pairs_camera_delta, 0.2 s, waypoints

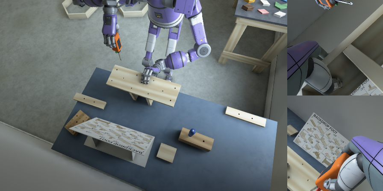R -141 -275 945, 8 44 90, -22 89 -41, 34, tips 19 22 124, 16 71 125, 4 70 125, -12 70 121. L 3 -80 1143, -36 89 -27, 30 38 87, 12, tips 16 -33 124, 21 -62 125, 4 -59 125, -13 -56 121. Base. Camera 1194, -8 -41 -91

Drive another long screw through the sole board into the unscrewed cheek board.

R: position x=+0 y=-1 z=-1 grip=-15 thumb thumb_x=+2 thumb_y=+51 thumb_z=-27 index index_x=+5 index_y=-33 index_z=-13 middle middle_x=+1 middle_y=-17 middle_z=-7 ring ring_x=+0 ring_y=+1 ring_z=+1 | L: position x=-9 y=+11 z=-21 rotation rx=+9.3 ry=+3.2 rz=-2.2 grip=-12 thumb thumb_x=+1 thumb_y=-49 thumb_z=-31 index index_x=-2 index_y=+29 index_z=-15 middle middle_x=+1 middle_y=+14 middle_z=-7 ring ring_x=+1 ring_y=+7 ring_z=-3 | base forward=+0 left=+0 turn_left=+0.0
